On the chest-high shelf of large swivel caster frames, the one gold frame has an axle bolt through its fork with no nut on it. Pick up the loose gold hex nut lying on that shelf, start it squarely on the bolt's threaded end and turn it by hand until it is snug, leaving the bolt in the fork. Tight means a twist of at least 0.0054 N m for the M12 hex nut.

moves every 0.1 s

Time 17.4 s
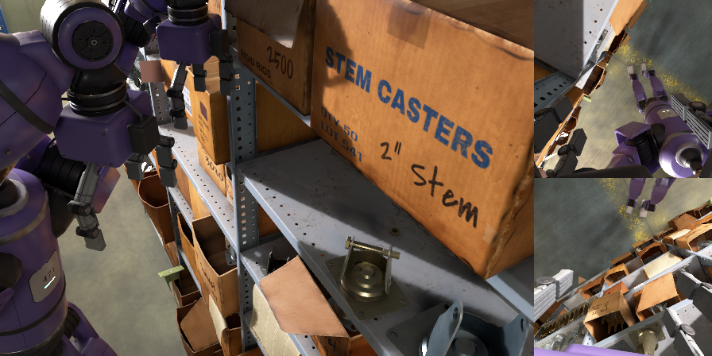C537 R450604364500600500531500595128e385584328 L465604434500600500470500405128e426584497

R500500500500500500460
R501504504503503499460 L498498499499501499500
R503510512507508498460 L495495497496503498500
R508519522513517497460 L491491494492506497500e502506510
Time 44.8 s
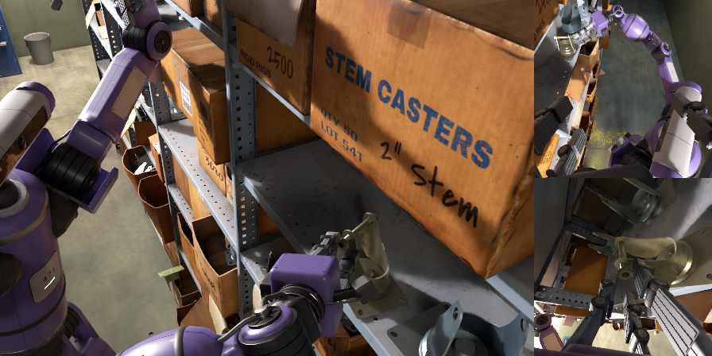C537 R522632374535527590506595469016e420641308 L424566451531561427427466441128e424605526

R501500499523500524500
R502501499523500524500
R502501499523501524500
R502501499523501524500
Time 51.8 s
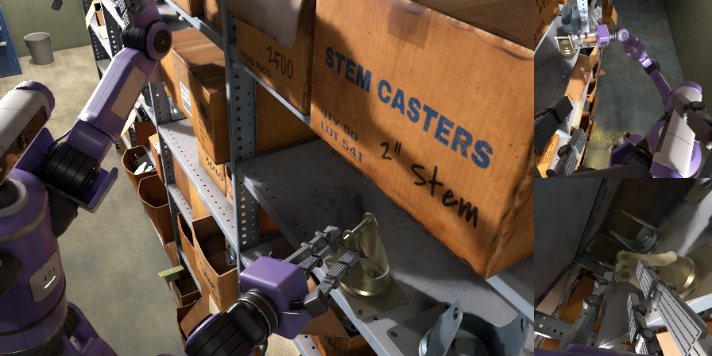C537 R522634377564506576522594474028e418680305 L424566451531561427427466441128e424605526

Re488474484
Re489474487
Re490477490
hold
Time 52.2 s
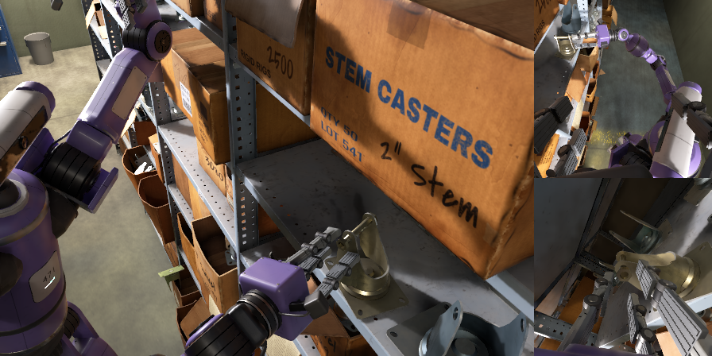C537 R522634377564506576522594475028e413669299 L424566451531561427427466441128e424605526

R500500499
hold
hold
hold
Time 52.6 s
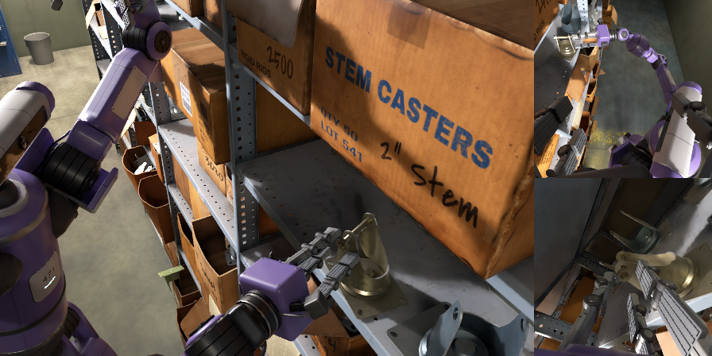C537 R522634376564506576522594475028e413668298 L424566451531561427427466441128e424605526

R499500501500499500500
hold
R500501500500499500500
R500500500
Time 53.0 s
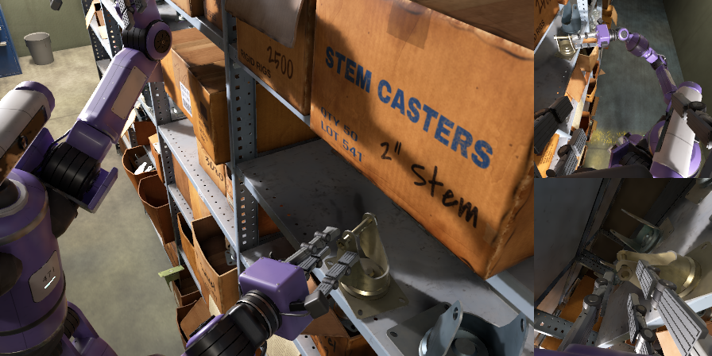C537 R521634377563506577522594475028e413669299 L424566451531561427427466441128e424605526

hold
hold
R500500500500500500485
hold
hold
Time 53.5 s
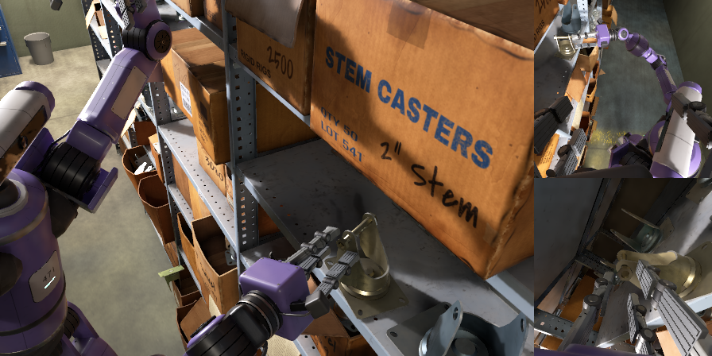C537 R521634377563506577522594475028e414669299 L424566451531561427427466441128e424605526

hold
hold
hold
R500500500503500503500
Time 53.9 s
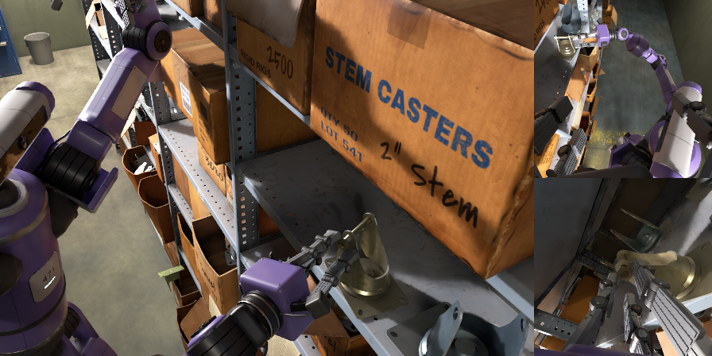C537 R521634377563506577521595475017e414669299 L424566451531561427427466441128e424605526

R499498500516501516500e497495497
R499496501530502531496
R500495500536502538500e494488495
R501496500537502539500e492484494
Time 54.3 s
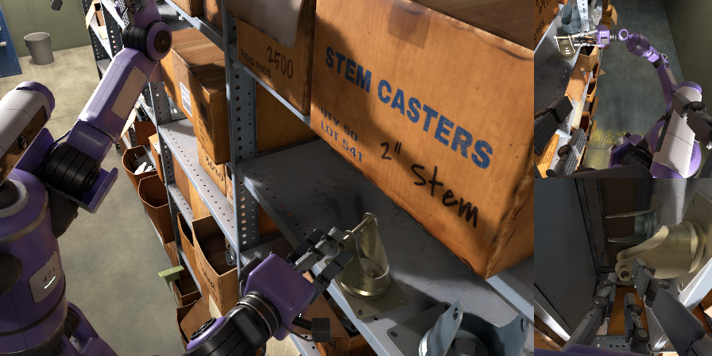C537 R521632377564500577475595520017e412666297 L424566451531561427427466441128e424605526

R502496499536503539500e492481494
R502497498535503540500e492478495
R503498497535502541500
R504499496535501541500e497488499
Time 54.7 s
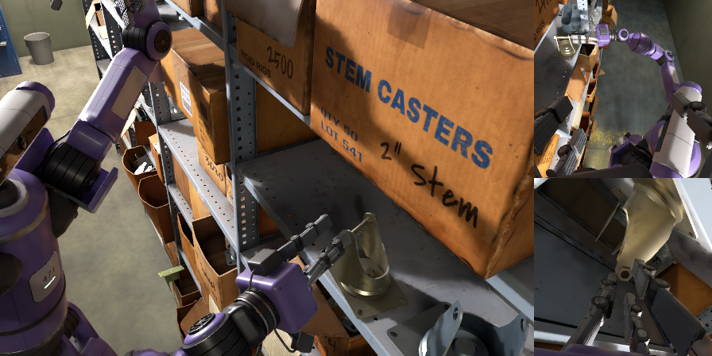C537 R523630376567498574433540562017e409657295 L424566451531561427427466441128e424605526

R504500495535501541500e500495500
R504501496536501540500e501497501
R504502496536500540500e501499501
R504503496536500540500e502502501
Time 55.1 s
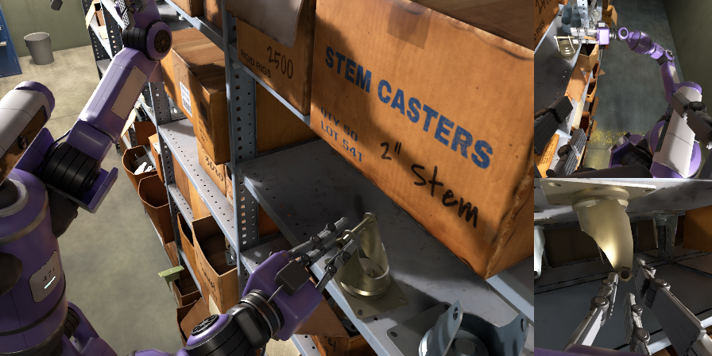C537 R525630374568499573433459562016e409656296 L424566451531561427427466441128e424605526

R504505497536500539500e502504501
R503506497537500538500e500504500
R502506497537501538500e499504499
R501507498537502539500e497501498
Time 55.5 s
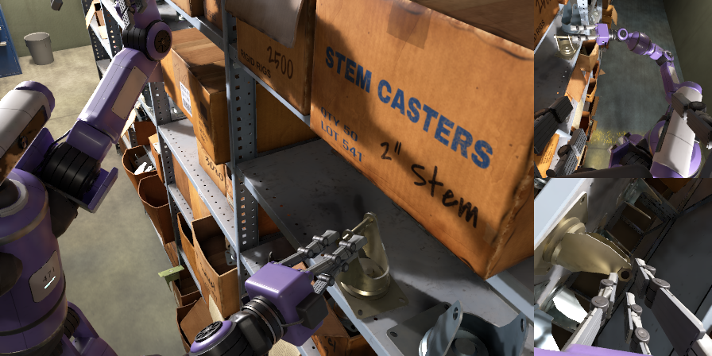C537 R526632373570498572476405521016e409658296 L424566451531561427427466441128e424605526

R500507498537502539500e495496497
R499507499537502539500e494490497
R498506500536503539500e493482497
R497506502535503540500e493481498
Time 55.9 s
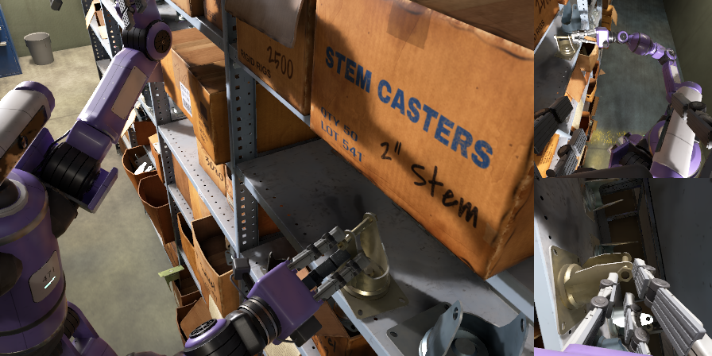C537 R526635373573500569527408471016e407654295 L424566451531561427427466441128e424605526

R496505502535502540500e495483499
R496504503536501540500e497486500
R496503503536500540500e499492501
R496502503533500537500e500497501
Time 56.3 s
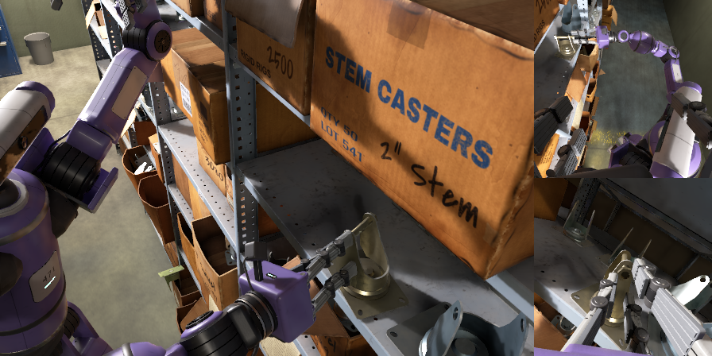C537 R524636374572507569569477431016e405648295 L424566451531561427427466441128e424605526

R497501502521500523500e500501500
hold
R499501500
hold
R499501500500500500512
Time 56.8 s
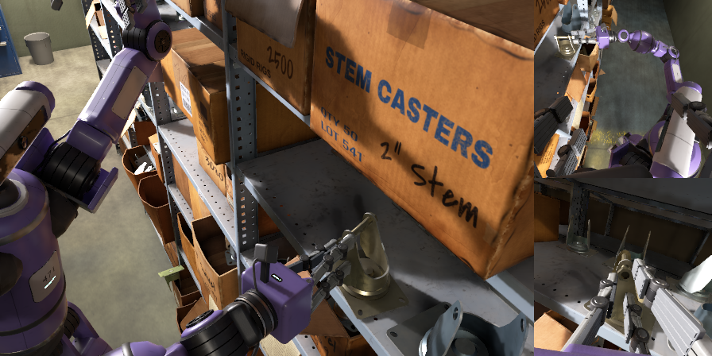C537 R524636375571508570571495429016e406648295 L424566451531561427427466441128e424605526

hold
hold
hold
hold
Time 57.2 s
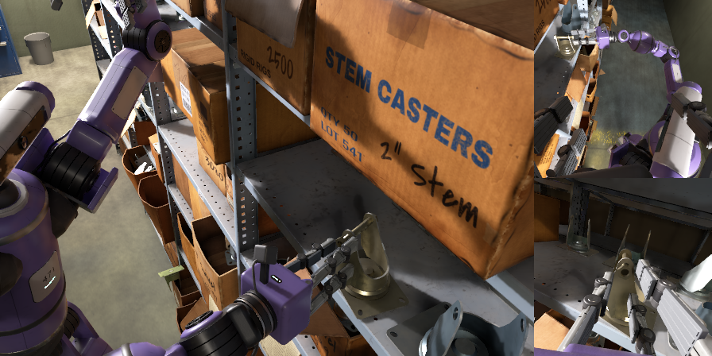C537 R523637375571508570571495429029e406648295 L424566451531561427427466441128e424605526

hold
R501499500497500497500
R503499499483500482500
R504499497469499466500
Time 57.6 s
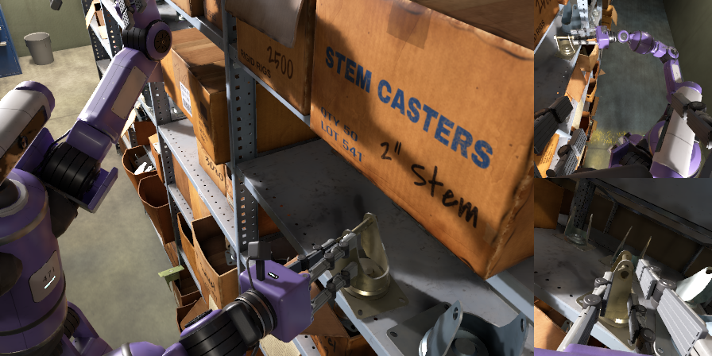C537 R524636375572507569567469433028e406649295 L424566451531561427427466441128e424605526

R504499496463499460500e504521500
R504497496462499458500e506524501
R503494498462498458500e509531504
R503497498462497459500e512534507
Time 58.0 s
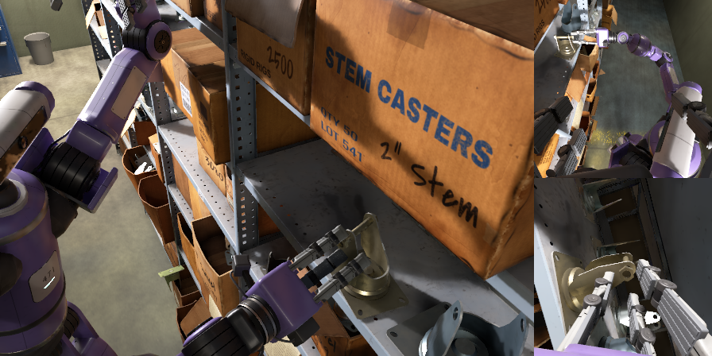C537 R525635373573501569533412467028e409661295 L424566451531561427427466441128e424605526

R503493498462497459500
R502495499461497460500
R500494501461498460500
R499494502461498460500e509512508
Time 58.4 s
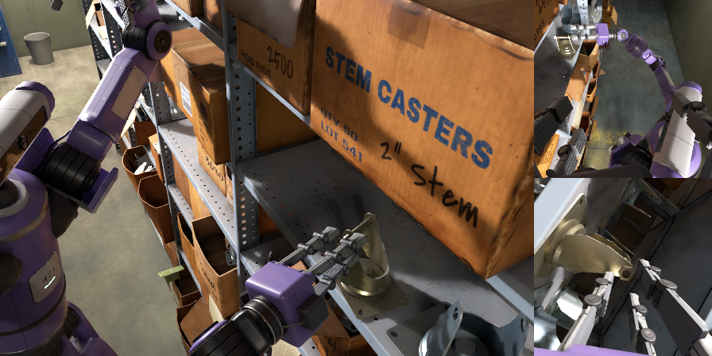C537 R526632373569499572466412532028e414672300 L424566451531561427427466441128e424605526

R498495503461499459500e507508506
R497495504461500459500
R496497505461500459500
R495498504462500459500
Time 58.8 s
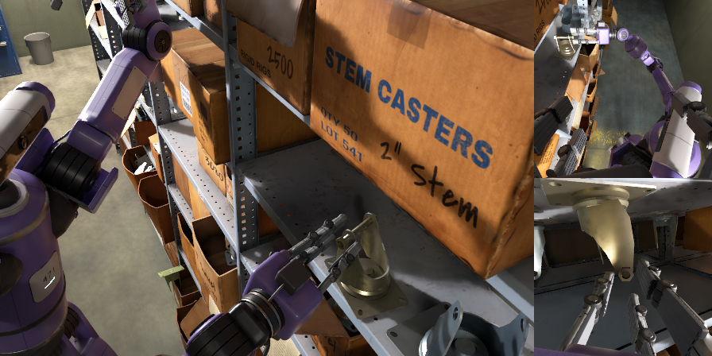C537 R524630375568500573428479567028e417676303 L424566451531561427427466441128e424605526

R495500504463500458500e502511505
R496502504463499458500e502511505
R496502504463498458500
R497505504463498458500
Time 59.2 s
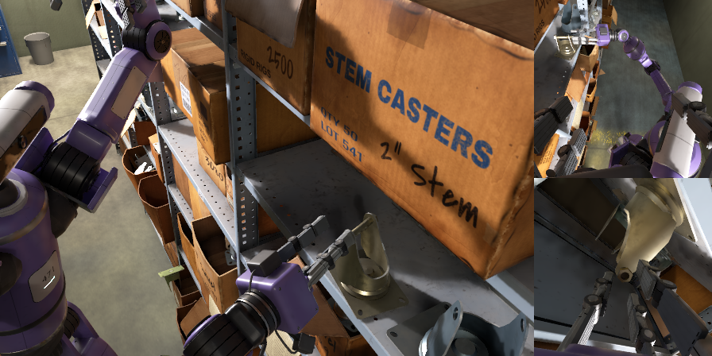C537 R522631376566499575441561553028e418682305 L424566451531561427427466441128e424605526

R498504503462498458500
R498505502462497458500e505506506
R498505501462497459500
R499506500461497459500
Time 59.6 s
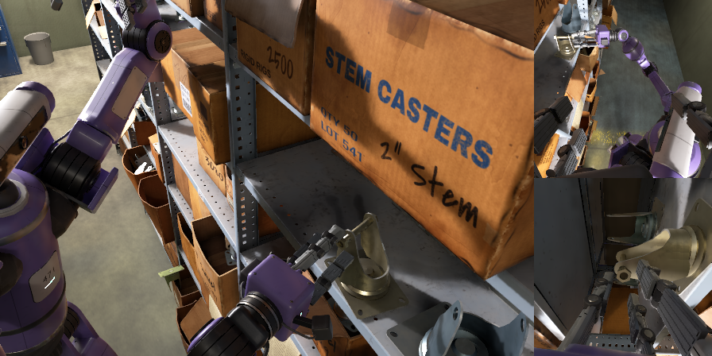C537 R521633377563502578495600501028e421686308 L424566451531561427427466441128e424605526

R500505499461498459500
R502506499464499462500
R501503500478500477500
R500500500493500492500
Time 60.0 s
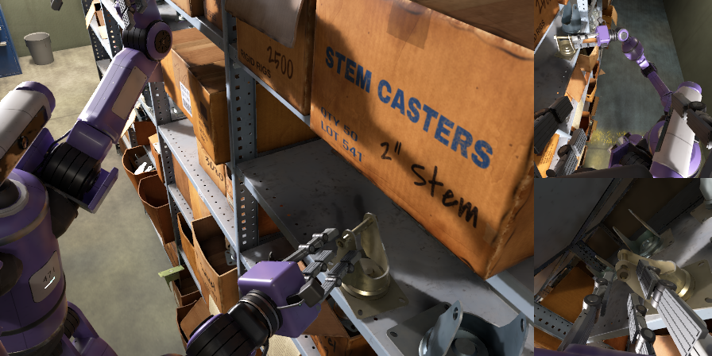C537 R522635377564507576538584461028e422686310 L424566451531561427427466441128e424605526

R500500500499500499500e498496497
Re498496497
hold
hold
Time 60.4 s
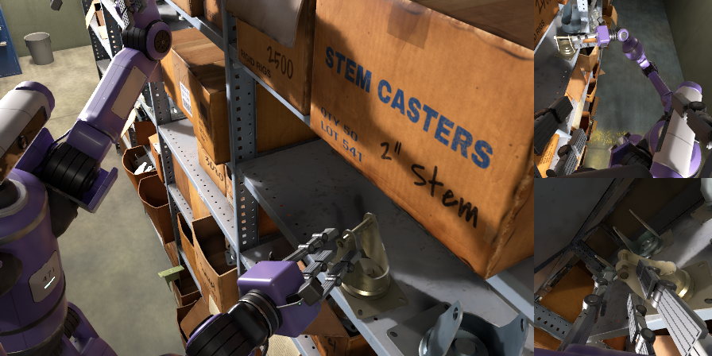C537 R522635377564507576538584460028e421685309 L424566451531561427427466441128e424605526

hold
R499500501500503500500
R498500502500505500500
hold
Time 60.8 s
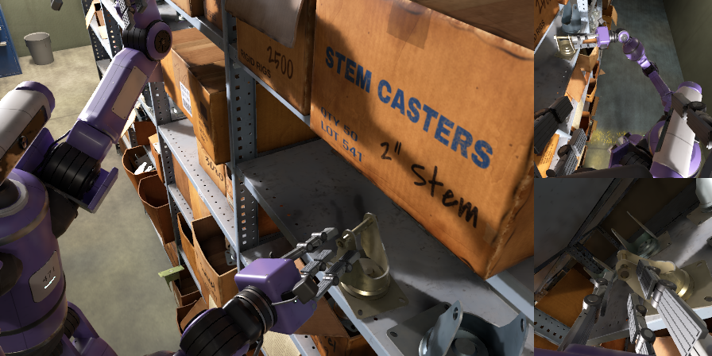C537 R522635377567507574536584459028e420685308 L424566451531561427427466441128e424605526

R500500500500501500500
hold
hold
R500500500500500500485
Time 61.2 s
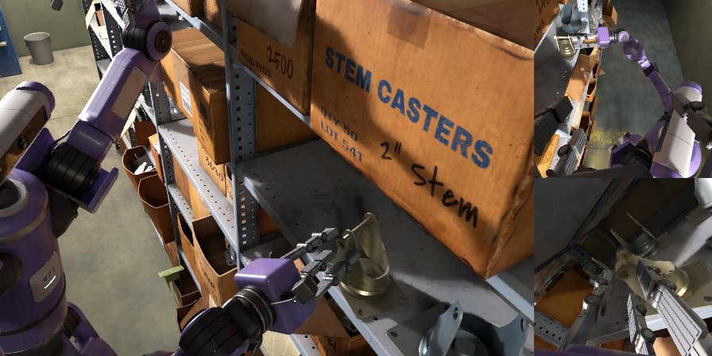C537 R522635377568507573536584459028e420685308 L424566451531561427427466441128e424605526

hold
hold
hold
R500500500
